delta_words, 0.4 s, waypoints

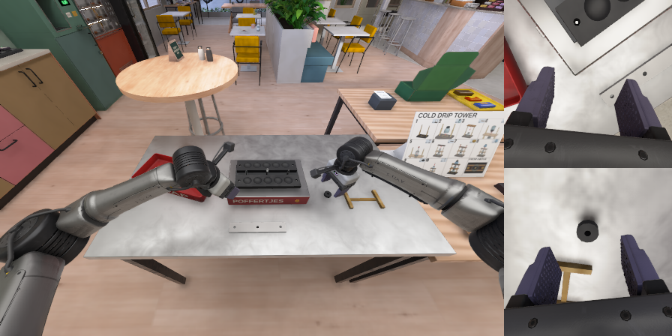R 303 518 365, 0 100 0, -36 0 93, 64. L -82 440 307, 31 89 32, 72 0 -70, 65. Base. Head 0 49. Camera 588, 0 75 66, 100 0 0

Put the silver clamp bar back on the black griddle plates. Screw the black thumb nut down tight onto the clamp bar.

R right 0 L right 59 near 41 cw 25
